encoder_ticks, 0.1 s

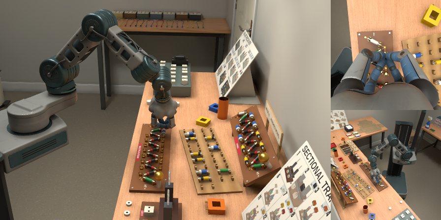R joints -6 79 37 100 -35 44 52, 476 -291 65, 36 24 -90, -13 -94 -30, 6, tips 0 -13 156, 12 0 157, 0 12 157, -12 0 157. Torso joints 580. Base. Camera -587 -1161 794, 70 57 -44, 64 -77 1
1984,2943,2472,3189,1649,2554,2643,6,0,-13,156,12,0,157,0,12,157,-12,0,157,580,0,0,2048

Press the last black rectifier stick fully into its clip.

1912,3005,2355,3268,1746,2494,2729,24,0,-24,157,24,0,158,0,23,158,-24,0,158,581,0,0,2048
